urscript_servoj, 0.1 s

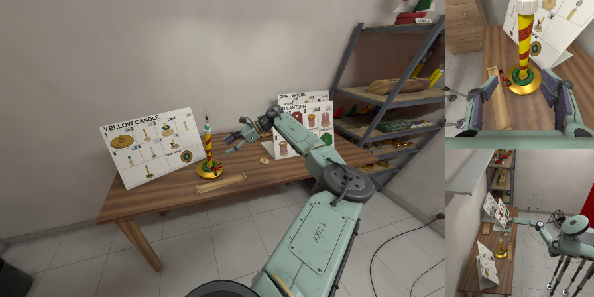R joints 54 97 -90 67 -31 83 -80, 815 -27 941, -3 80 -60, 100 2 -2, 82. Torso joints 599. Base. Camera 243 0 1344, 81 0 -59, 0 -100 0
servoj([0.9475, 1.6996, -1.5643, 1.1686, -0.5408, 1.4514, -1.3888])
rq_move(81)
set_torso([0.599])
set_base([0.000, 0.000, 0.0000])

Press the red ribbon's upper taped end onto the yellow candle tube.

servoj([1.0512, 1.7642, -1.5575, 1.2754, -0.5569, 1.3788, -1.2936])
rq_move(42)
